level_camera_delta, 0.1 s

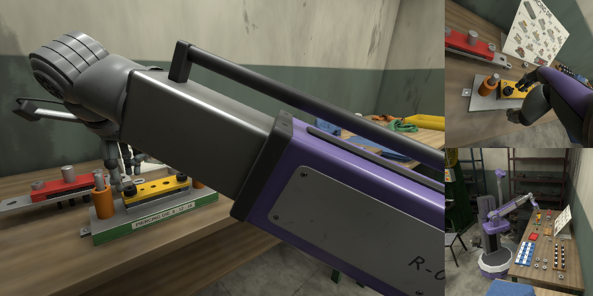R -194 191 378, 0 100 0, -3 0 100, 50, tips 15 15 122, 24 80 123, 7 80 123, -9 31 78, -18 32 70. Base. Camera 323, 0 33 95, 100 0 0

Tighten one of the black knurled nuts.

R505499489500512500501t500500500i500500500m500500500r500500499l500501500 B500500500
